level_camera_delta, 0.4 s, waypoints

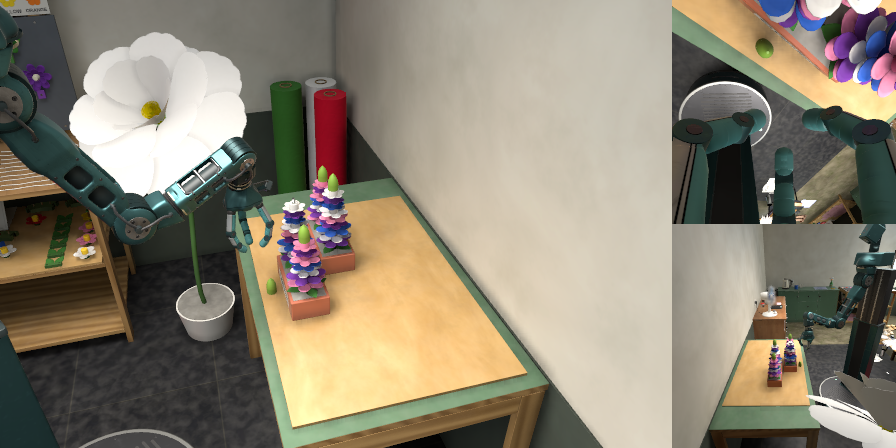R -218 791 1124, 14 96 -25, 37 -29 -89, 38, tips 0 -27 152, 24 14 152, -24 14 153. Base. Camera 1731, -1 55 84, 100 1 0

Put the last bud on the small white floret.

R491541508498450498501t500500500i500500499m500500500 B500500500
